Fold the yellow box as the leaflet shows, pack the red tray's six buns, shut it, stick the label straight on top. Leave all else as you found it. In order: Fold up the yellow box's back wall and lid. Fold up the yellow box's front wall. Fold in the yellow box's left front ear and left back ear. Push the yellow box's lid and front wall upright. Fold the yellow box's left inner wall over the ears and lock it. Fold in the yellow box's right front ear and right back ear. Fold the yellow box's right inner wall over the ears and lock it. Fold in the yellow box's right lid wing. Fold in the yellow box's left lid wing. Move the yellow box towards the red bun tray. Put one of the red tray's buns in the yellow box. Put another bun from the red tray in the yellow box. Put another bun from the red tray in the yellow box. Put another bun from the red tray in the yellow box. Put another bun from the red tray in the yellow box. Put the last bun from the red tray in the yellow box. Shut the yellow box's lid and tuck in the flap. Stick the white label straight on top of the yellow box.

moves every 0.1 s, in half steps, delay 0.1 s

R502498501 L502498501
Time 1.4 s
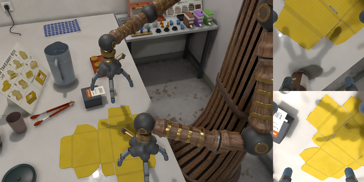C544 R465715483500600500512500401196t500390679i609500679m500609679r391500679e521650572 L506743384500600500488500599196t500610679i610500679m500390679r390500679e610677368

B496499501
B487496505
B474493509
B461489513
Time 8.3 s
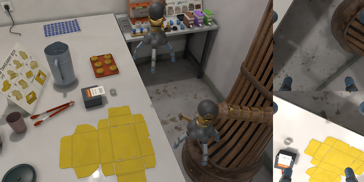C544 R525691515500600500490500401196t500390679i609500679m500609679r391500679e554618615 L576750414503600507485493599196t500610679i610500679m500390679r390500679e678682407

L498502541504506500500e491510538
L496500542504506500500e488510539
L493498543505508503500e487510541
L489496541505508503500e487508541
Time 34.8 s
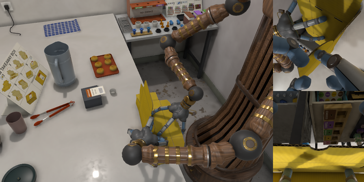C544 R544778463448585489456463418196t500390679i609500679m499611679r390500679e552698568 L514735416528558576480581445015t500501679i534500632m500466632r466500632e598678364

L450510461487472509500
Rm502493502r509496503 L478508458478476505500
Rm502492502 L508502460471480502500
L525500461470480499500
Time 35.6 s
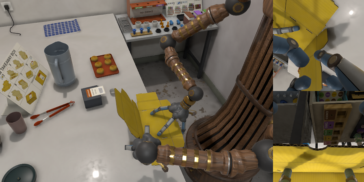C544 R544778463449585490455463418196t500390679i609500679m499610678r390499679e552698568 L513739400504583556499556417015t500500678i534500632m500466632r466500632e612673351

L564512519468488503500
Rm503492503 L567514523469488501500e538484471
L565514522467488500500
Rm504492503r510497503 L565514522467488500500
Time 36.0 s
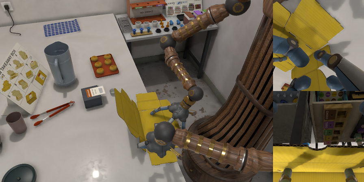C544 R544778463448585490455463418196t500390679i609500679m499610678r390500679e552698568 L527743403499594533508533406015t500500678i534500632m500466632r466500632e624671343

L564514524469488501500
L545510517478492500500
Rr510497503 L519504507
L504500502499498497500
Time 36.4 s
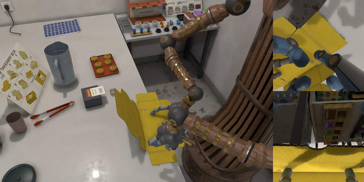C544 R544778463448585490455463419196t500390679i609500679m500610679r390500679e552698568 L538745406496599514515515402015t500500678i534500632m500466632r466500632e628668340

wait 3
Rm503492503
Rr510498503
L501500503
hold
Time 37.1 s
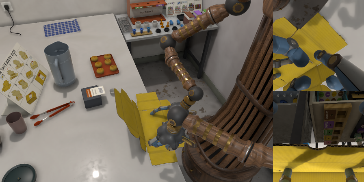C544 R544778463448585489455463419196t500390679i609500679m500610679r390500679e552698568 L538746406497599514516515402015t500500678i534500632m500466632r466500632e627668340

hold
Rm503491503
Lt500509505i502500507m500498507r498500507
Lt500540512i516500530m500484530r484500530
Rr510497504 Lt500578509i547500545m500453546r453500545
Lt500592498i568500538m500432539r432500538
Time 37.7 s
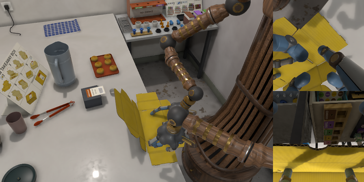C544 R544778463448585489455463419196t500390679i609500679m500610679r390500679e552698568 L538746406497599514516515402044t500523687i541500651m500459650r459500651e627668340

Lt500572489m500444519r445500519
hold
Lt500514494i514500498m500486498r486500498
Lt500504498
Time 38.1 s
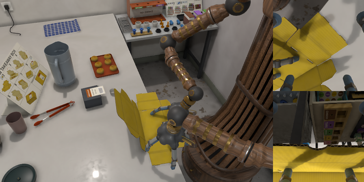C544 R544778463448585490455463419196t500390679i609500679m500610679r390500679e552698568 L538746406497599514516515402191t500607680i604500680m500397680r397500680e627668340

hold
hold
R508508506502496492500 L498512510487498500500
R512508508502494492500 L494524517476496500500
